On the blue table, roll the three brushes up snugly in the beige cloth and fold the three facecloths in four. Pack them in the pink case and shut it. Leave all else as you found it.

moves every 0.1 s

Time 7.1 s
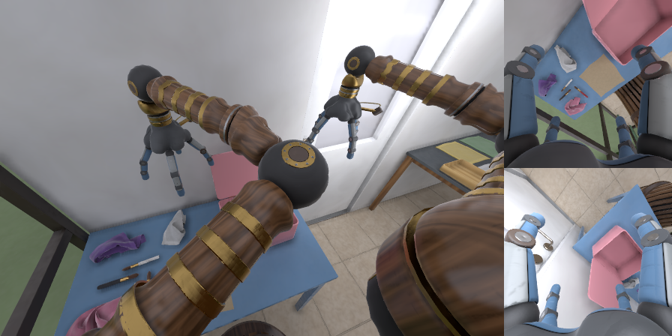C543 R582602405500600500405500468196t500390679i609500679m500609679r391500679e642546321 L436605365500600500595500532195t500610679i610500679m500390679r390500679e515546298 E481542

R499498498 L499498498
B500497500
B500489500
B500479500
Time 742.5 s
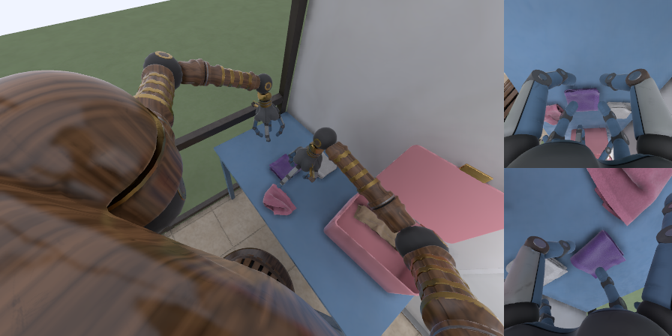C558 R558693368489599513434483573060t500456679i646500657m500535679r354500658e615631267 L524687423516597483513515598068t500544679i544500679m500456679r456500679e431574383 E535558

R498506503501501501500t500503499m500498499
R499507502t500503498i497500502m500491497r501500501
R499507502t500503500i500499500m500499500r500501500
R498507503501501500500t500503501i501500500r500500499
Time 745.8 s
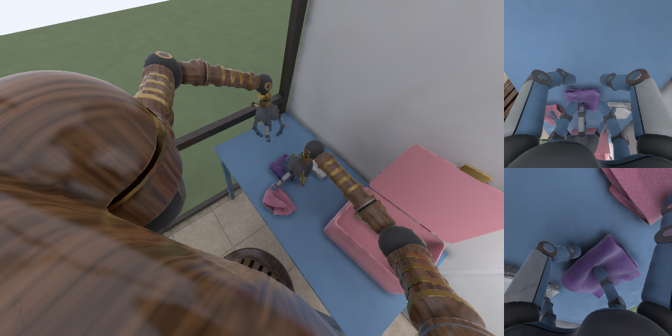C558 R555715375487598516437479575043t500469679i646500657m500531679r357500661e607636268 L524687423516597483513515598068t500544679i544500679m500456679r456500679e432574383 E535558

R496500502505500504500t500505500m500495500
R496499502506500505500t500504500m500495500
R497499502506500505500t500504500m500496500
R498499502505500504500t500504500m500496500
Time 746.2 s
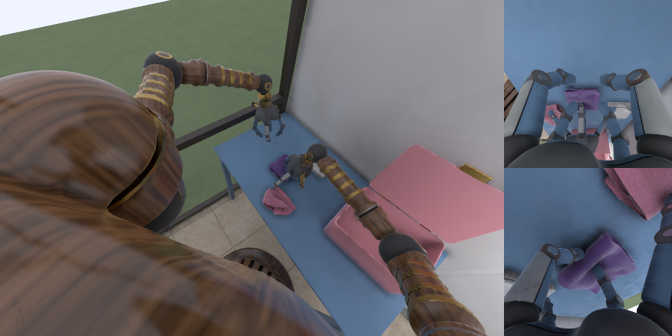C558 R553715377480595523439469573029t500476678i646500657m500524679r357500661e608639264 L524687423516597483513515598068t500544679i544500679m500456679r456500679e432574383 E535558

R498498501504500503500m500496500
Rt500503501m500496501
Rt500504500m500496500
Rt500504500m500495500
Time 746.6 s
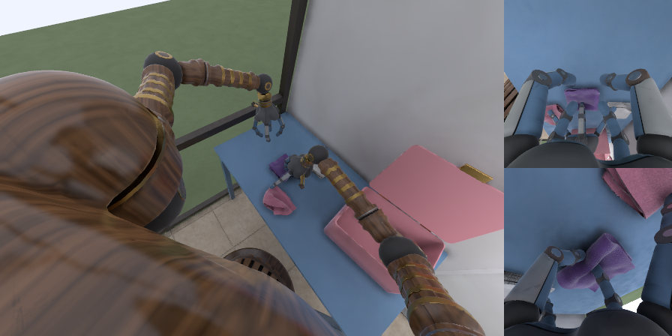C558 R553715377478594526439466572021t500480679i646500657m500521679r357500661e608641262 L524687423516597483513515598068t500544679i544500679m500456679r456500679e432574383 E535558

R500499499t500505500m500494499
Rt500505500m500494499
Rt500505500m500493499
Rt500506499m500493499
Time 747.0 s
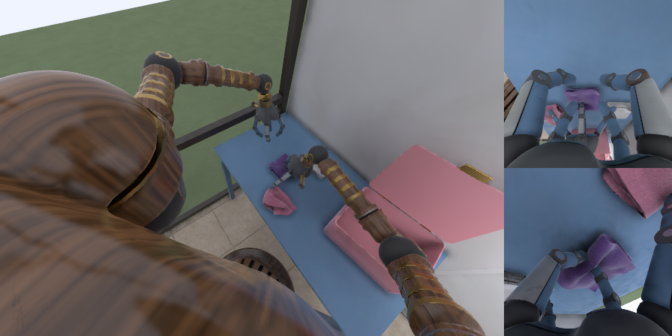C558 R553715377478594526439466572014t500484680i646500657m500517680r357500661e608641262 L524687423516597483513515598068t500544679i544500679m500456679r456500679e432574383 E535558

Rt500507499m500495499
Rt500507499m500498498
Rt500506497i499500501m500490495
Rt500511493i494500505m501481490r501500500
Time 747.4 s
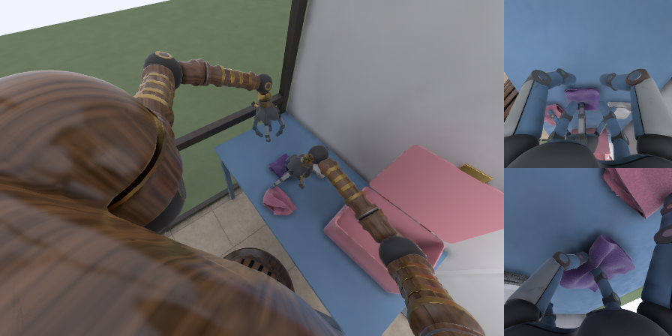C558 R553715377478594526439466572009t500487680i645500658m499516680r357500661e608641262 L524687423516597483513515598068t500544679i544500679m500456679r456500679e432574383 E535558

Rt500516490i493500506m501473485r505500504
Rt500517490i492500506m501474485r507500506
Rt500516490i492500506r506500504
Ri492500506r504500503
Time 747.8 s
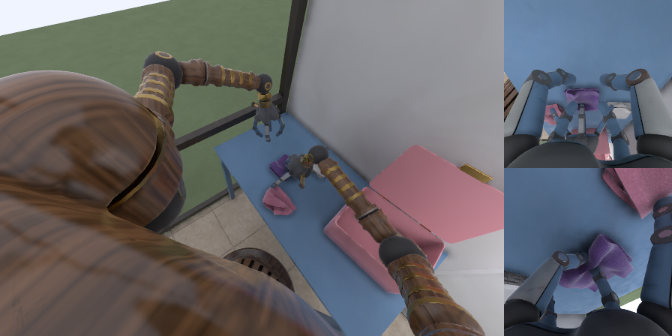C558 R553715377478594526439466572006t500487679i636500666m499513679r367500668e608641262 L524687423516597483513515598068t500544679i544500679m500456679r456500679e432574383 E535558

Ri492500505r504500503
Ri492500505r506500504
Ri492500505r503500502
Ri492500505
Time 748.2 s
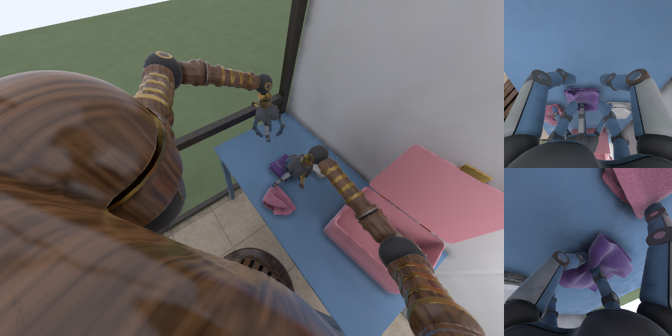C558 R553715377478594526439466572006t500487679i628500671m499513679r372500672e608641262 L524687423516597483513515598068t500544679i544500679m500456679r456500679e432574383 E535558

Ri491500505r501500500
Ri493500504r501500500
Ri495500502r502500501
Ri496500502r505500503
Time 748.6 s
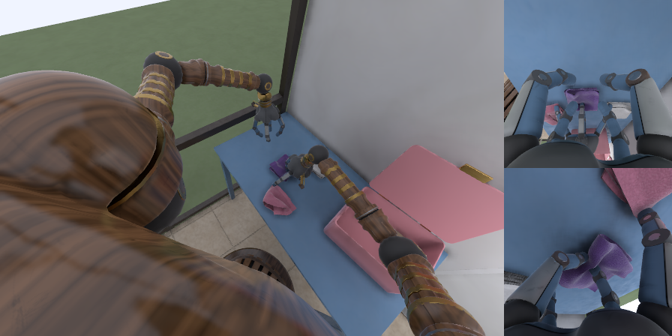C558 R553715377478594526439466572006t500487679i618500676m499513679r374500672e608641262 L524687423516597483513515598068t500544679i544500679m500456679r456500679e432574383 E535558

hold
R501496499i497500501
R501493499
R500492498
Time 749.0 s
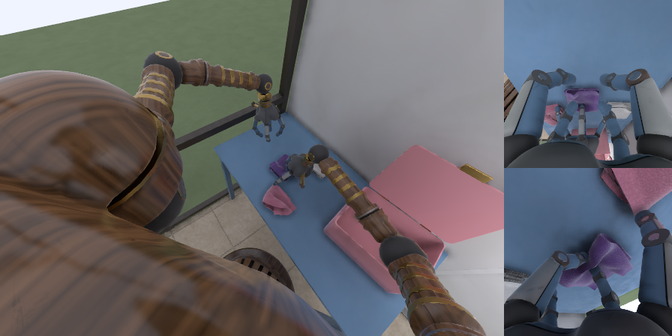C558 R553714377478594526439466572006t500487679i615500677m499513679r378500675e608640262 L524687423516597483513515598068t500544679i544500679m500456679r456500679e432574383 E535558

R500491498
R500490499
R499489500
R498488501
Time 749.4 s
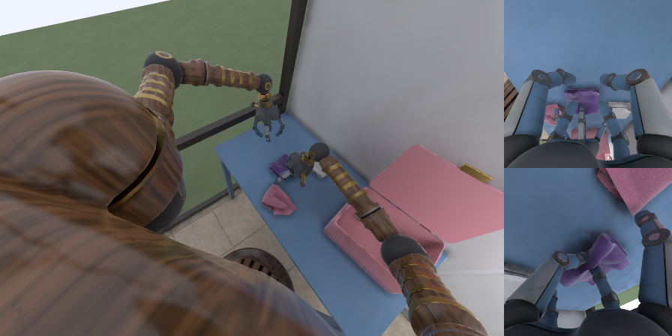C558 R553711377478594526439466572006t500487679i615500677m499513679r378500675e609640262 L524687423516597483513515598068t500544679i544500679m500456679r456500679e431574383 E535558

R498487502
R497486502
R497485502
R497485502
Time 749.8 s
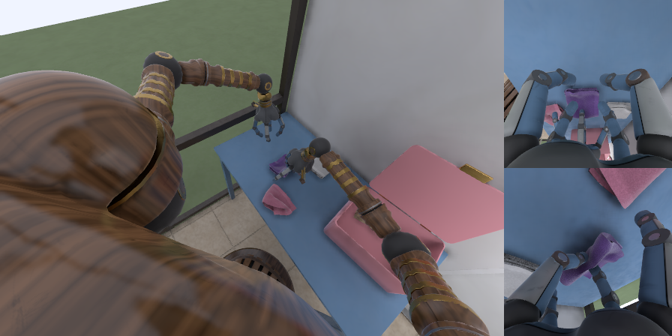C558 R552704379478594526439466572006t500487679i615500677m499513679r378500675e609638264 L524687423516597483513515598068t500544679i544500679m500456679r456500679e432574383 E535558

R497486502
R497486502
R497486502
R498490501
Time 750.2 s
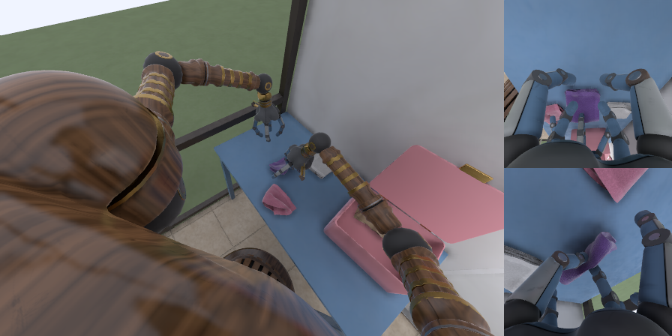C558 R550699380478594526439466572006t500487679i615500677m499513679r378500675e609636267 L524687423516597483513515598068t500544679i544500679m500456679r456500679e432574383 E535558

hold
hold
hold
R498492501
R496486504499500500500e500490513
